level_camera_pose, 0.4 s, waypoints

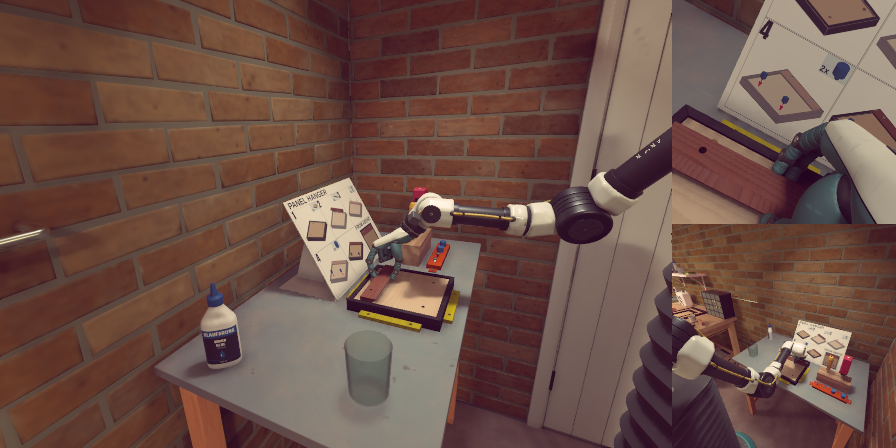R 116 404 807, -11 97 -21, -90 -1 43, 35, tips 15 21 124, 24 71 125, 7 71 125, -10 43 56, -22 41 51. Base. Camera 448, -1 30 95, 100 4 0
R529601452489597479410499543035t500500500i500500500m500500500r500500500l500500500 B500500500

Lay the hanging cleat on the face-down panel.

R529602452488597479410499543020t500505499i500497500m500497499
